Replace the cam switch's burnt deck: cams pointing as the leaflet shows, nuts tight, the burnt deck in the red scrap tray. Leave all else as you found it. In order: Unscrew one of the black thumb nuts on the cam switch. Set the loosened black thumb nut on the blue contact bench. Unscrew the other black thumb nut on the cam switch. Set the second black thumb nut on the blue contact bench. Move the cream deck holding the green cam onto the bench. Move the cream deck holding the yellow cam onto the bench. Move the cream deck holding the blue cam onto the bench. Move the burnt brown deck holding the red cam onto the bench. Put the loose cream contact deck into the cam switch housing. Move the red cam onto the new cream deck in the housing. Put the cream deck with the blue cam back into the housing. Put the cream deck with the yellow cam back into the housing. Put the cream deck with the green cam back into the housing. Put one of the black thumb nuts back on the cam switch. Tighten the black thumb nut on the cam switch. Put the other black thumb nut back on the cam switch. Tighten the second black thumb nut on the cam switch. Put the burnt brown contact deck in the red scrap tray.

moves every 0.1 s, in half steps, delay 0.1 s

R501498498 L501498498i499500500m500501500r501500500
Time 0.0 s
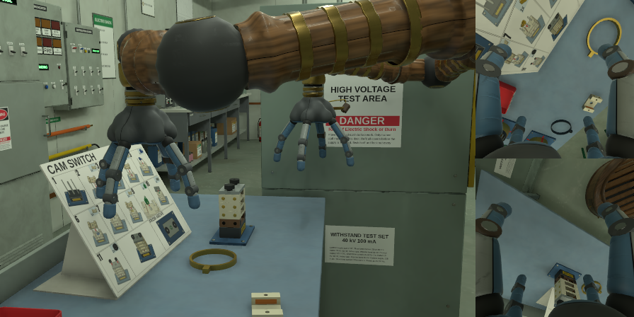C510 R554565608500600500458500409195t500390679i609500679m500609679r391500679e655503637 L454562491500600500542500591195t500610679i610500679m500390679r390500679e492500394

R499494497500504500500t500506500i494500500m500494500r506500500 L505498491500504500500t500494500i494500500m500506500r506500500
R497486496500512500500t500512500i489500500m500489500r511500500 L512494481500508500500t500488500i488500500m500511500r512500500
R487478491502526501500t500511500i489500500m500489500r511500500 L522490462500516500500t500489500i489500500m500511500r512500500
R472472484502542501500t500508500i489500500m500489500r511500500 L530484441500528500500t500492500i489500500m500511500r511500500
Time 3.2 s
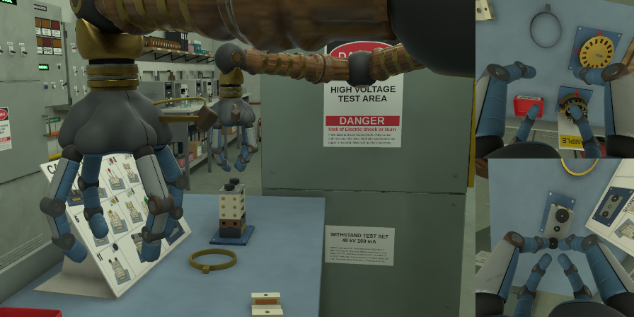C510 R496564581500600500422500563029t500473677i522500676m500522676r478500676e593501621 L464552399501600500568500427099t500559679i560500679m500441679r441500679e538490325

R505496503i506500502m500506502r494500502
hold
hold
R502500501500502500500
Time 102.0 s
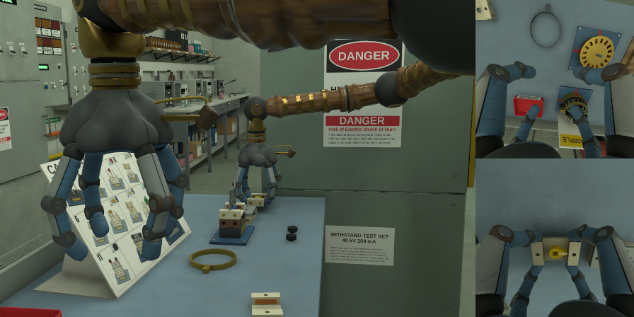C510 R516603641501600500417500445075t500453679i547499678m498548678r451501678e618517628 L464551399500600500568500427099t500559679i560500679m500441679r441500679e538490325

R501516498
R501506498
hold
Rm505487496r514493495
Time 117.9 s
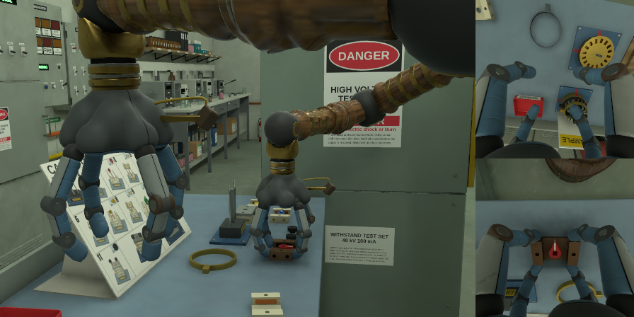C510 R526606535501600500417501445076t500452678i547499678m499548678r451500678e596529611 L464551399500600500568500427099t500559679i560500679m500441679r441500679e538490325

Rm506490497
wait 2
R502500501t500504499i495502499m503495499r506496499
Rt500501500i499500500m500499500r500500501
Rt500499500i501500500m500501500r499500500
R502498501499502502500t500499500i501501500m500502500r499500500
R502486501t500498500i502501500m501502500r498499500
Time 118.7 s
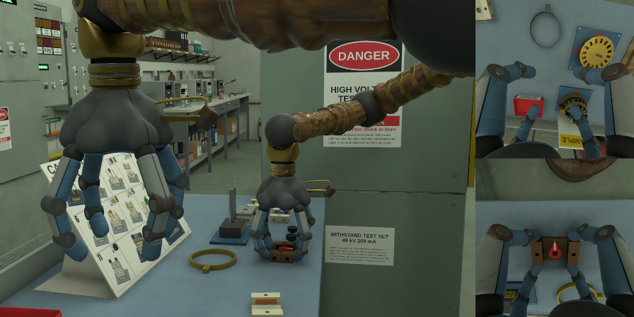C510 R526606535500600500417501445078t500451678i548498678m498549678r450501678e596529611 L464551399500600500568500427099t500559679i560500679m500441679r441500679e538490325

R503470499500498500500t500497500i503501500m501503500r497499500
R500442491500496500500t500491500i510501500m501509500r491499500
R497422476500496500500t500491500
R491428444500494500500m501507501e442468477
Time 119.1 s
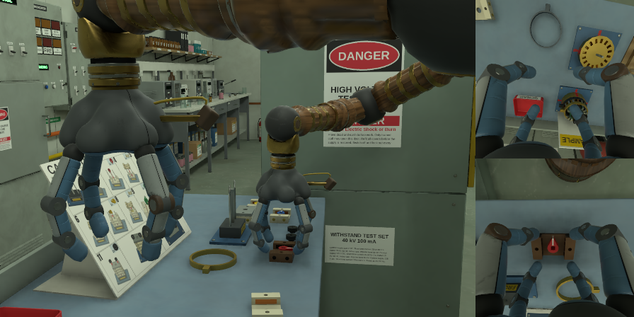C510 R526600534500600500417500444087t500446678i553499678m499553678r446500678e595527612 L464551399500600500568500427099t500559679i560500679m500441679r441500679e538490325

R485448411500492500500i503500501e421478453
R481468393500492500500t500500501e415490434
R481480389500494500500e418496424
R483488390500494500500e423498418
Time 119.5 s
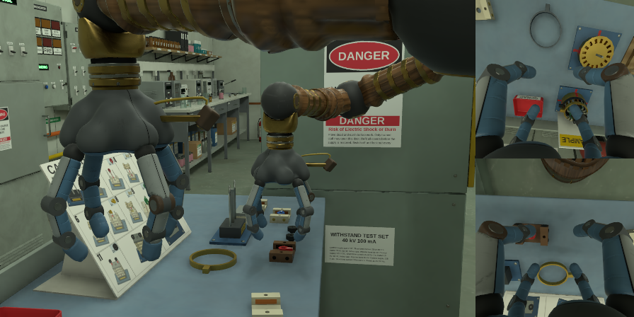C510 R522588517500600500420500440100t500440678i560500679m500560679r440500678e580522603 L464551399500600500568500427099t500559679i560500679m500441679r441500679e538490325

R483496390498494499500e429500414
R482500387497494501500e436502411
R482502387499494502500e440502406
R481508389499494502500e446502405
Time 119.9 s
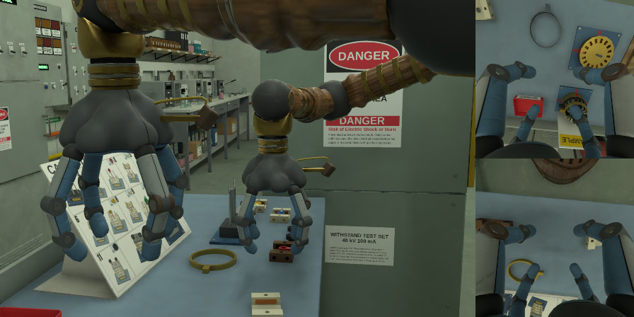C510 R517587492501600501423501437100t500441679i560500679m500560679r440500678e564522585 L464551399500600500568500427099t500559679i560500679m500441679r441500679e538490325

R482514392499492502500e454502406
R482526403498492504500e464506412
R488536419498494504500e478512425
R493536452497496501500e489514452
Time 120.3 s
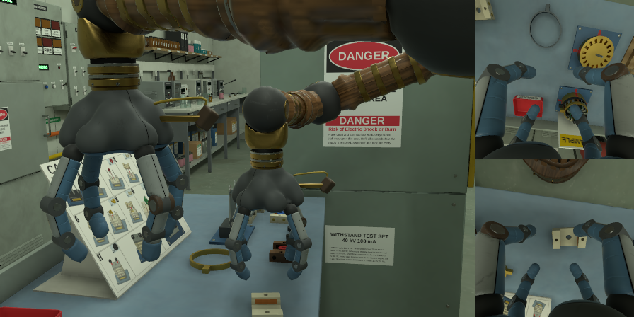C510 R513590468501600501426501433100t500441679i560500679m500560679r440500678e554522564 L464551398500600500568500427099t500559679i560500679m500441679r441500679e537490325

R497530480
R499516497
hold
hold
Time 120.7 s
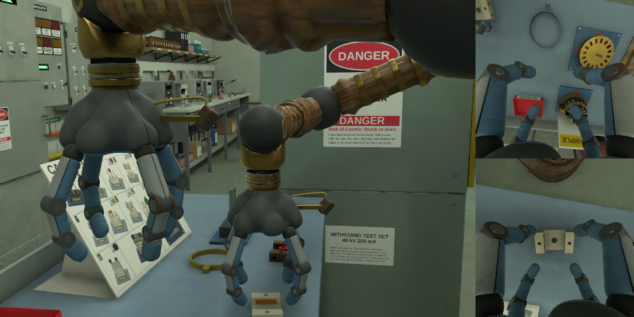C510 R511597461501600500427501432100t500441679i560500679m500560679r440500678e552524557 L464551399500600500568500427099t500559679i560500679m500441679r441500679e537490325

hold
R504510502
R505522503
R504532505
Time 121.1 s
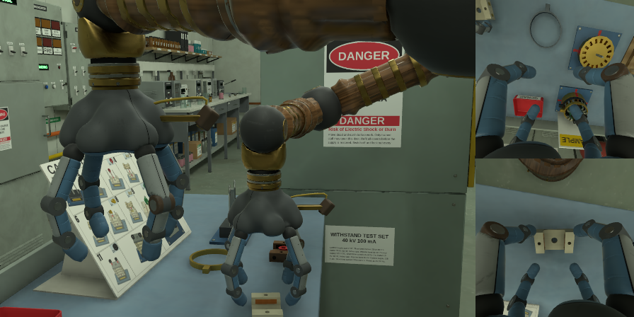C510 R511597461500600500427500431100t500441679i560500679m500560679r440500678e553525557 L464551399500600500568500427099t500559679i560500679m500441679r441500679e538490325

R503536504
R504532502
R504524500
hold
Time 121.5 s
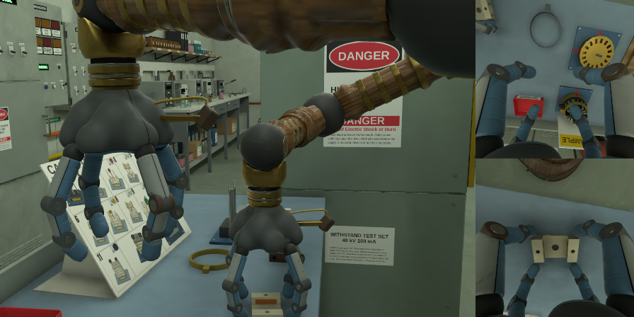C510 R512605462501600500427500431100t500441679i560500679m500560679r440500678e554529557 L464551399500600500568500427099t500559679i560500679m500441679r441500679e537490325

R502502501
hold
hold
Rt500506500i494500500m500494500r505500501
Rt500512500i488500500m500489500r510500501
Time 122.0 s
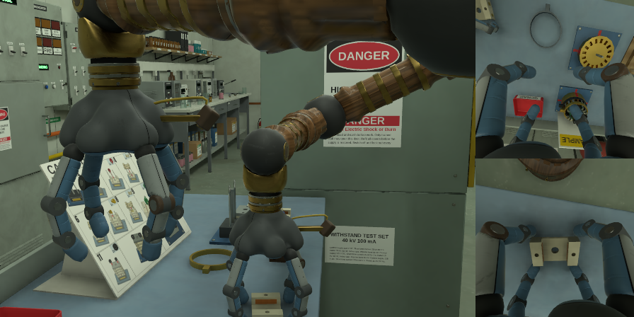C510 R512607462500600500427500431099t500441679i560500679m500559679r440500678e555530557 L464551399500600500568500427099t500559679i560500679m500441679r441500679e537490325

Rt500513500i488500500m500488500r511500500
Rt500511500i488500500m500488500r512500500
Rt500501500i499500500m500499500r507500500
Rt500504498i494501498m501494498r506499498
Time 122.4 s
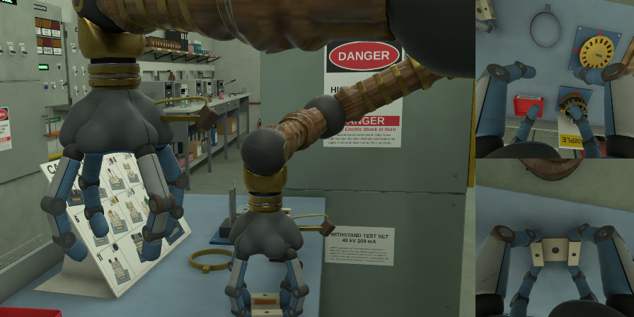C510 R512606462500600500427500432077t500453680i549499680m499549680r449501680e555530557 L464551399500600500568500427099t500559679i560500679m500441679r441500679e537490325

Rt500508497i488501496m501489496r511499496
Rt500511496i484501494m501485495r515499495
R504492502i485501495
R502480501r514498496
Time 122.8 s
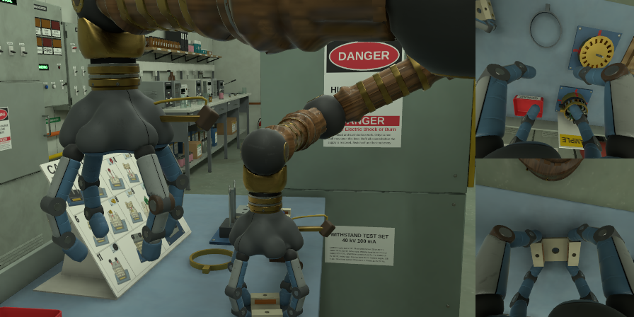C510 R512607462500600500427500432074t500454679i547499678m499548678r450501678e555530557 L464551399500600500568500427099t500559679i560500679m500441679r441500679e537490325

R502460501i487502496e488476501
R504440502r514497496
R501422507500502500500i487503496m502486496
R499406515
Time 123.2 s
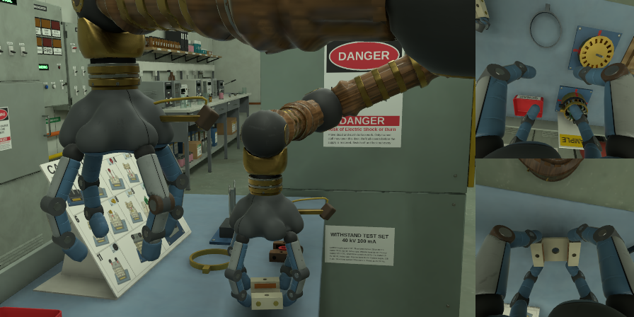C510 R512597462500600500427500432074t500454678i547499678m499548678r450501678e553526558 L464551399500600500568500427099t500559679i560500679m500441679r441500679e537490325

R498400530500504500500e488452523
R496402547500506500500e494450538
R493412566e504458549
R492424581501504498500e512466556
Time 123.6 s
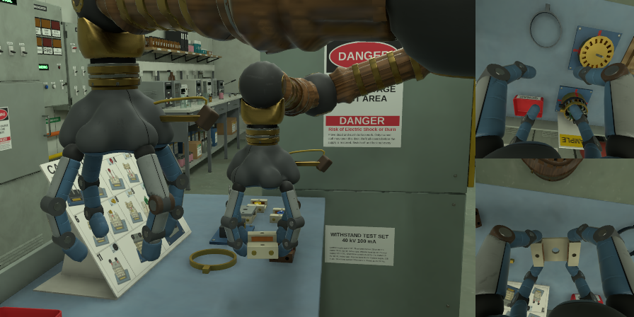C510 R511576470499600500425499434074t500454678i547499678m499548678r450501678e552516564 L464551399500600500568500427099t500559679i560500679m500441679r441500679e537490325

R488438593501506498500i487504496m503486496r514496496e519472564
R488454602e522454572
R486466605501504498500e527442579
R487474608500506500500e534458574
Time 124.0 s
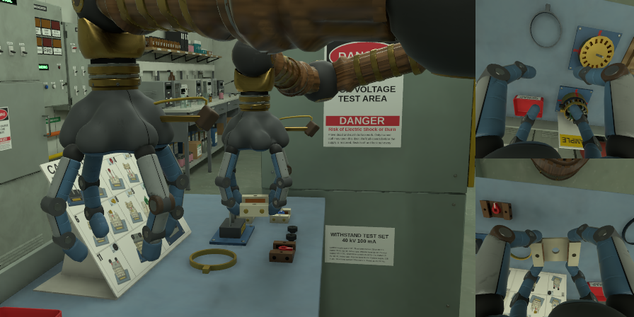C510 R508564490500600500423500436074t500454678i547499678m499548678r450501678e556509580 L464551399500600500568500427099t500559679i560500679m500441679r441500679e538490325

R488482611
R486488610501504498500
R486492610501504498500
R486496610502504501500e546492555
